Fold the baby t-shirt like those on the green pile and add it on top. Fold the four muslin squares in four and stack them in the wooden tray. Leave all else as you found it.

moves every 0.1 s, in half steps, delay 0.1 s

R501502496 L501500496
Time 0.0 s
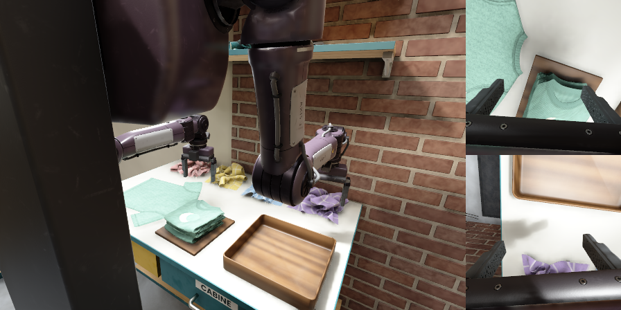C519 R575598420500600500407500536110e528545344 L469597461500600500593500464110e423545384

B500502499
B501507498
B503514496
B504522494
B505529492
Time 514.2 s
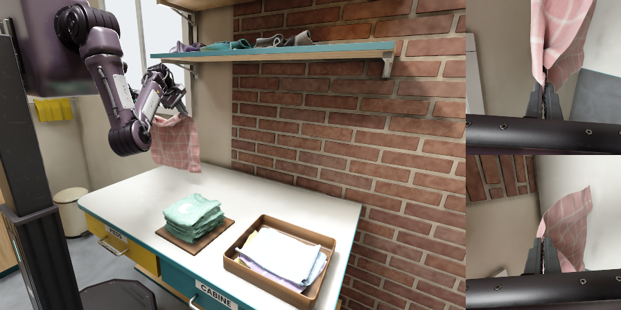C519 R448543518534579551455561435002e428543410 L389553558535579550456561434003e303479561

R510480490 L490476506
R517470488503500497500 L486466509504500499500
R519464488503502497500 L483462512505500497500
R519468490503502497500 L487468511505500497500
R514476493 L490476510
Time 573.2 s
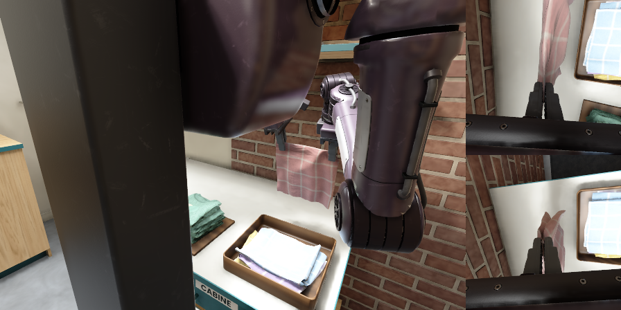C519 R575558414520594528446534423003e553546314 L543558436528594522446534423003e466468445

hold
hold
hold
hold
hold
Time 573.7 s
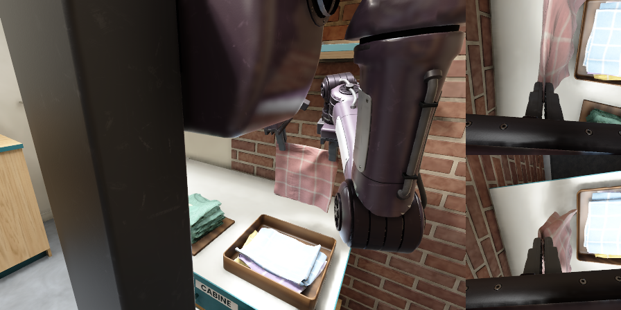C519 R576558414520594528446534423003e553546314 L543558436528594522446534423003e466468445

hold
hold
hold
hold
hold
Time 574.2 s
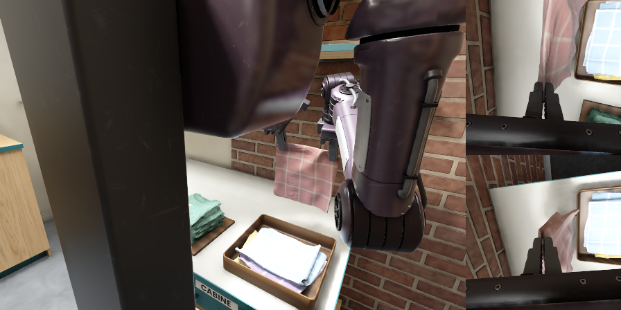C519 R576558414520594528446534423003e553546314 L543558436528594522446534423003e466468445

hold
hold
hold
hold
hold
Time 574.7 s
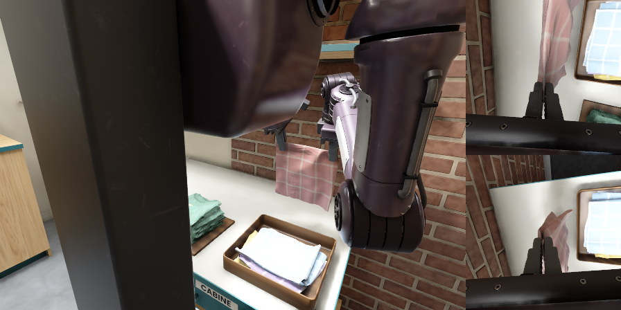C519 R576558414520594528446534423003e553546314 L543558436528594522446534423003e466468445

hold
hold
hold
hold
hold
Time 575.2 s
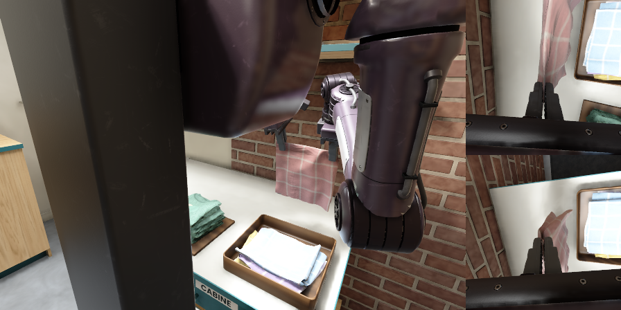C519 R576558414520594528446534423003e553546314 L543558436528594522446534423003e466468445

hold
hold
hold
R508510508 L511512507
R518522519 L519524517
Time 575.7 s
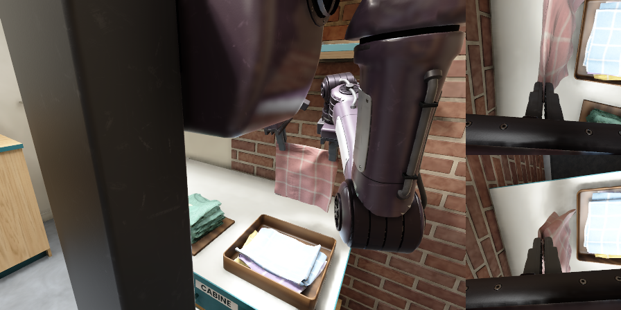C519 R576558414520594528446534423003e553546314 L543558436528594522446534423003e466468445

R529534527 L527536527500498500500
R532544532501498502500 L534544532
R530548531 L530550530
R524550528 L524552528
R521554523504498501500 L521558523502498499500
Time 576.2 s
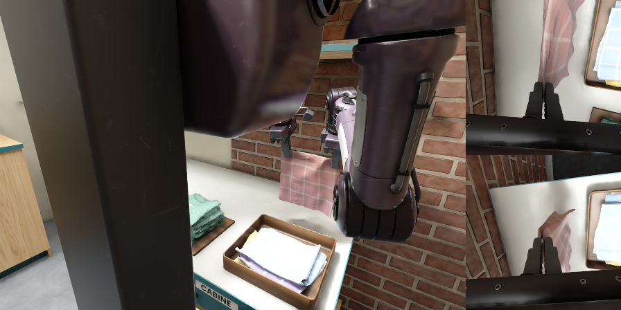C519 R582568422519594528447534423003e554545319 L550567444528594522446534423003e471474444

R518560521504498499500 L517562522505498497500e477526503
R514564520504500499500 L516564520505500497500
R511560515505500497500 L513562515505500497500
R504548501505500497500 L504550501505500497500
R493534486507500497500 L493534486505500497500
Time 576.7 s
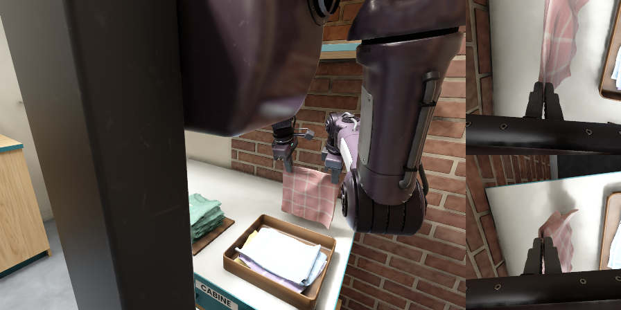C519 R587586428521593531448537423003e559544319 L555585450529592525448537423003e475484442

R476522464 L479522466505500497500
R463516446505500497500 L467518447505500497500
R459516437507500497500 L459516437505500497500e439502515
R458516435506500499500 L458516435505500497500e442500513
R461518440504500499500 L463518440505500497500e444504510
